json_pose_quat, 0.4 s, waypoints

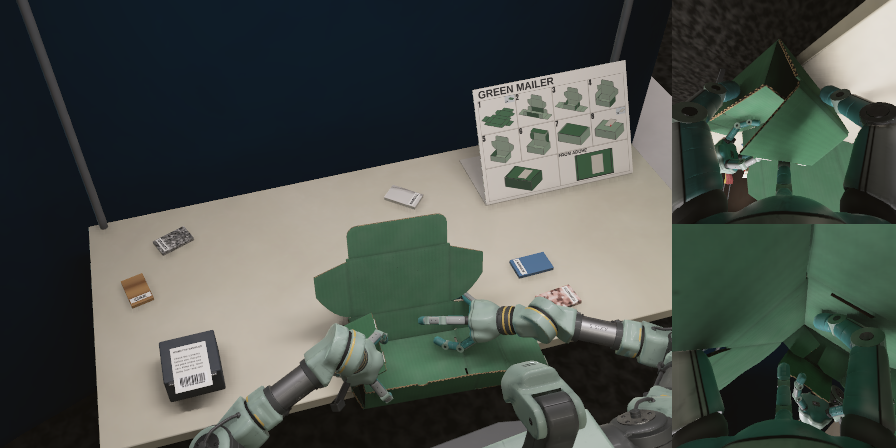R 556 -120 59, 60 70 -39, -79 59 -16, 90, tips 0 -60 146, 39 24 147, -46 26 147. L 475 67 85, 32 -34 -88, 38 90 -21, 105, tips 0 53 146, 54 -30 147, -58 -34 147. Base. Camera -369 395 1409, 67 -22 -70, -35 -94 -4
{"right": {"position": [0.556, -0.120, 0.059], "rotation": [0.522, -0.412, 0.724, 0.186], "gripper": 0.090, "thumb": [0.000, -0.060, 0.146], "index": [0.039, 0.024, 0.147], "middle": [-0.046, 0.026, 0.147]}, "left": {"position": [0.475, 0.067, 0.085], "rotation": [0.192, 0.168, 0.956, -0.145], "gripper": 0.105, "thumb": [0.000, 0.053, 0.146], "index": [0.054, -0.030, 0.147], "middle": [-0.058, -0.034, 0.147]}, "base": [0.000, 0.000, 0.000]}

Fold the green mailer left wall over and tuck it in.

{"right": {"position": [0.556, -0.121, 0.057], "rotation": [0.523, -0.415, 0.722, 0.182], "gripper": 0.099, "thumb": [0.000, -0.054, 0.147], "index": [0.057, 0.032, 0.146], "middle": [-0.046, 0.027, 0.147]}, "left": {"position": [0.482, 0.066, 0.084], "gripper": 0.100, "thumb": [0.000, 0.060, 0.147], "index": [0.052, -0.030, 0.147], "middle": [-0.045, -0.026, 0.146]}}
